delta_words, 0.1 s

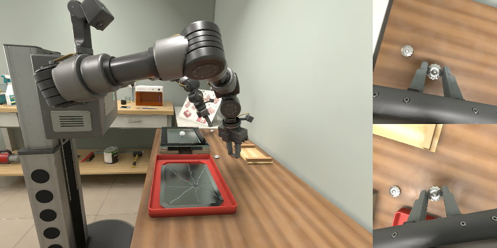R 208 296 666, 21 97 15, 58 0 -81, 29. L 168 293 1114, 51 86 5, 9 0 -100, 29. Base. Camera 366, 1 26 97, 100 -4 0

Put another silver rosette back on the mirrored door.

R left 46 up 12 away 58 tipaway 0 close 29 L left 66 up 12 away 4 tipaway 0 close 28 B500500500
